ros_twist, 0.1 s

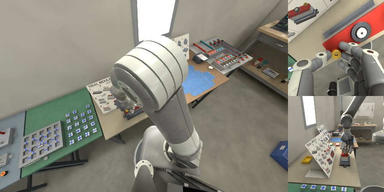R 287 358 139, 0 0 -100, 5 -100 0, 24, tips 0 -24 175, 30 16 176, 0 23 179, -30 17 177. Base. Camera 7 169 859, 51 9 -85, 17 -99 0

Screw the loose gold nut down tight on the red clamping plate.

twist: {linear: {x: -0.001, y: 0.004, z: 0.003}, angular: {x: 0.00, y: 0.00, z: 1.69}}
gripper: {position: 0.025}
thumb: {thumb_x: 0.000, thumb_y: -0.031, thumb_z: 0.005}
index: {index_x: 0.000, index_y: 0.009, index_z: 0.000}
middle: {middle_x: 0.000, middle_y: 0.031, middle_z: 0.005}
ring: {ring_x: 0.000, ring_y: 0.000, ring_z: 0.000}
cmd_vel: {linear: {x: 0.000, y: 0.000}, angular: {z: 0.00}}
